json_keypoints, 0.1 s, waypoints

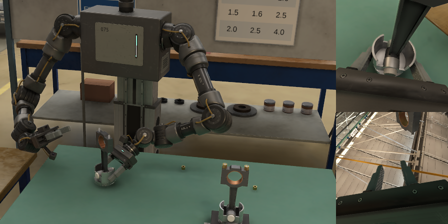R 496 -84 203, 22 85 49, -97 26 -1, 39. L 467 74 37, 69 -51 -52, -59 -80 0, 80. Camera 1977 725 969, -89 -24 -38, -28 96 4
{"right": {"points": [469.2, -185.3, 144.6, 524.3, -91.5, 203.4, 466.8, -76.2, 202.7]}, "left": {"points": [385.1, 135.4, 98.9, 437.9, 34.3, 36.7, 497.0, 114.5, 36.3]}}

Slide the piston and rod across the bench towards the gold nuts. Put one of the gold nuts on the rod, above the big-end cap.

{"right": {"points": [468.4, -185.1, 144.9, 523.5, -91.2, 203.5, 466.0, -76.0, 202.9]}, "left": {"points": [377.5, 165.3, 99.8, 424.2, 64.1, 38.1, 482.2, 127.3, 38.1]}}
